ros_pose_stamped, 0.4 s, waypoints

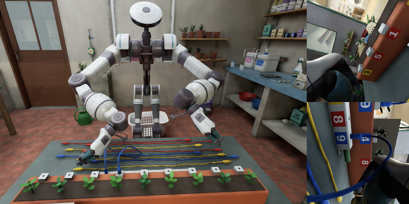R 867 -323 65, 10 -83 -54, 99 3 14, 3, tips 21 41 153, 24 75 154, 8 54 93. L 872 311 149, 4 63 -78, -98 -13 -16, 2, tips 21 -42 153, 24 -75 155, 9 -54 93. Base. Camera 1457 -15 602, -92 5 -39, 5 100 0
right_pose: {position: {x: 0.8668, y: -0.3227, z: 0.0648}, orientation: {x: 0.637, y: 0.605, z: -0.284, w: 0.384}}
right_gripper: {position: 0.0030}
right_thumb: {thumb_x: 0.0211, thumb_y: 0.0413, thumb_z: 0.1530}
right_index: {index_x: 0.0242, index_y: 0.0749, index_z: 0.1545}
right_middle: {middle_x: 0.0085, middle_y: 0.0544, middle_z: 0.0927}
left_pose: {position: {x: 0.8720, y: 0.3107, z: 0.1492}, orientation: {x: -0.727, y: 0.601, z: 0.193, w: 0.271}}
left_gripper: {position: 0.0023}
left_thumb: {thumb_x: 0.0213, thumb_y: -0.0418, thumb_z: 0.1533}
left_index: {index_x: 0.0238, index_y: -0.0749, index_z: 0.1546}
left_middle: {middle_x: 0.0086, middle_y: -0.0542, middle_z: 0.0928}
base: {forward: 0.0000, left: 0.0000, turn_left: 0.000}

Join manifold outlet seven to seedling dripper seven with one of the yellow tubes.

right_pose: {position: {x: 0.8651, y: -0.3248, z: 0.0398}, orientation: {x: 0.632, y: 0.604, z: -0.291, w: 0.389}}
right_thumb: {thumb_x: 0.0215, thumb_y: 0.0421, thumb_z: 0.1534}
right_index: {index_x: 0.0236, index_y: 0.0754, index_z: 0.1543}
right_middle: {middle_x: 0.0084, middle_y: 0.0544, middle_z: 0.0928}
left_pose: {position: {x: 0.8563, y: 0.3626, z: 0.0908}, orientation: {x: -0.660, y: 0.596, z: 0.275, w: 0.365}}
left_gripper: {position: 0.0024}
left_thumb: {thumb_x: 0.0212, thumb_y: -0.0419, thumb_z: 0.1533}
left_index: {index_x: 0.0240, index_y: -0.0743, index_z: 0.1547}
base: {forward: 0.0001, left: 0.0001, turn_left: 0.000}
